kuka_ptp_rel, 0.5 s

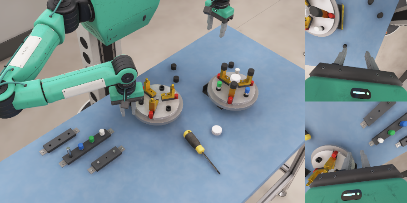R joints 79 61 -79 129 -92 94 -84, 443 -259 119, -1 1 -100, -49 -87 -1, 26. L joints 111 61 -99 136 -77 89 -16, 394 238 198, 0 0 -100, -100 0 0, 56. Torso joints 624. Base. Camera 1135 -741 1116, -50 43 -75, 66 75 0

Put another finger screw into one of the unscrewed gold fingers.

R: PTP_REL {A1 -6.65, A2 7.90, A3 -1.40, A4 -9.07, A5 -5.71, A6 -7.21, A7 2.61}
